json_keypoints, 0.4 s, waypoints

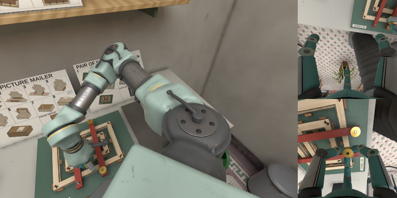R 366 -174 115, 0 -1 -100, -23 97 -1, 22, tips 0 -18 146, 17 11 146, -18 10 146. L 444 85 345, 0 0 -100, 0 -100 0, 142, tips 0 82 147, 71 -41 147, -71 -41 147. Base. Head -65 44. Camera 61 -75 684, 30 -65 -70, -91 -42 0
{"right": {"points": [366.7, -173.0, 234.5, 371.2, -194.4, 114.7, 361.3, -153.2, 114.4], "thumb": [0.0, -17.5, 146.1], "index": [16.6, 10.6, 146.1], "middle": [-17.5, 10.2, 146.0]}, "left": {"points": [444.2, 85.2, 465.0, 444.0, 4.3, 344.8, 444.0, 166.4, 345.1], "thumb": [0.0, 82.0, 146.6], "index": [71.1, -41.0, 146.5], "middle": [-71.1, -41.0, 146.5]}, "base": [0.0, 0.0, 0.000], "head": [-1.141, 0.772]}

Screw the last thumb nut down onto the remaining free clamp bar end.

{"right": {"points": [378.6, -108.2, 217.1, 381.7, -121.9, 97.1, 375.3, -95.1, 97.1], "thumb": [-1.0, -2.5, 139.1], "index": [-2.9, 0.7, 135.1], "middle": [3.5, -0.9, 134.0]}, "left": {"points": [444.4, 86.2, 465.2, 444.2, 5.2, 345.2, 444.0, 167.3, 345.3]}, "base": [0.1, -0.1, 0.000]}
